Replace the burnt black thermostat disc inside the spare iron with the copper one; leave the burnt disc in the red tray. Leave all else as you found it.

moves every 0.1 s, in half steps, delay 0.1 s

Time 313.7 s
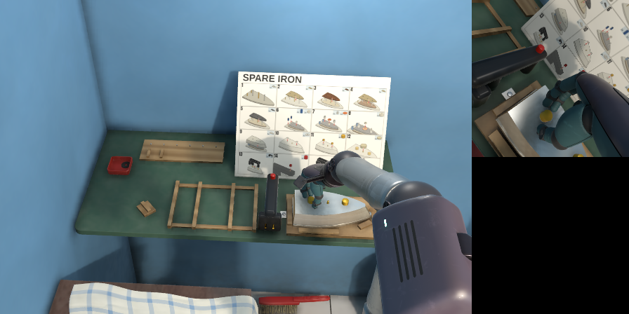C543 R549779506501600500456501590027t515526624i524568625m507568625r490540566l478539559e576682408

R501498501501412501500
R501498501500390500500
R501498501501370501500
R501498501501360501500
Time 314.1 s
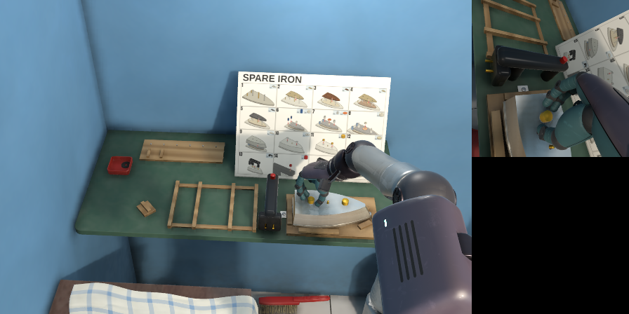C543 R549779506501600500420501561027t515526624i524568625m507568625r490540566l478539559e580683415

R503498500500356503500
R504500498500354500500
R504502498500352500500
R504502498499352499500t500503500i500499500m500498500
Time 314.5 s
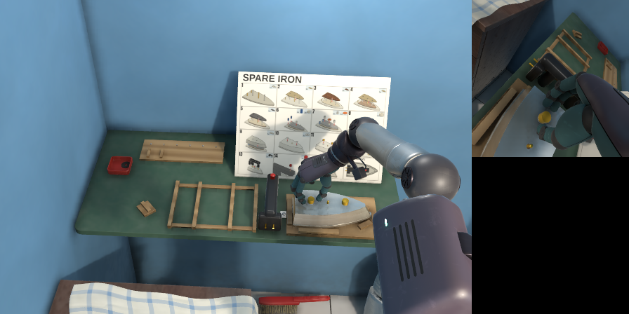C543 R549778507500600501401500485027t515526624i524568625m507568625r490540566l478539559e589690433

R503502500500354497500t500505500i500496500m500495500
R503502500500356497500t500505500
R501500499500388497500t500505500i500496500m500495500
R501500499500432497500t500504500i500496500m500495500
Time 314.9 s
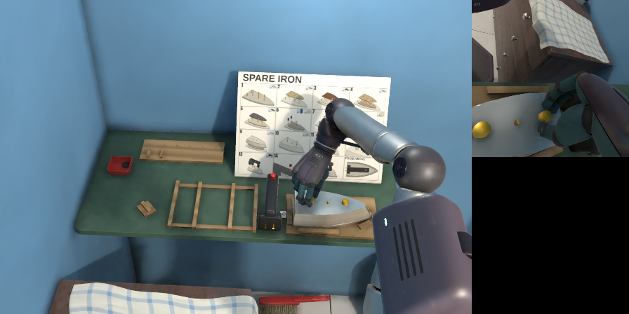C543 R549779507499600501443500418018t515530624i524564625m507563625r490540566l478539559e590700450

R503500497500472497500t500504500i500496500m500495500
R501500499500494497500t499500500i500496500m500495500
R501500499499502499500i500496500m500501500
R501500499499506499500i500495500
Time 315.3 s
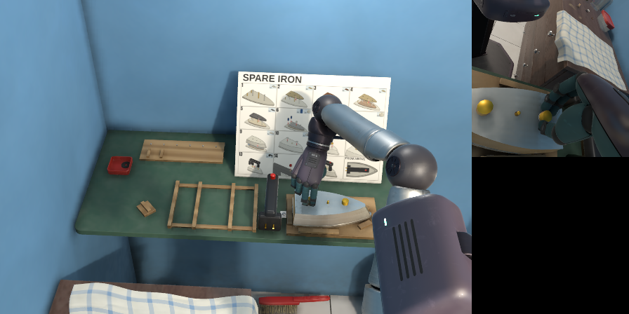C543 R549779507499600500460500408013t515532625i524560625m507560626r490540566l478539559e588703455

R501500499500536500500t500504499i500499500m500497499
R501500499500580500500t501509498i499498499m499494499r500500499l501500499
R501498499500618500500t501510497i499497498m499493498r500500497l501500497
R501498499500640500500t501511497i499496498
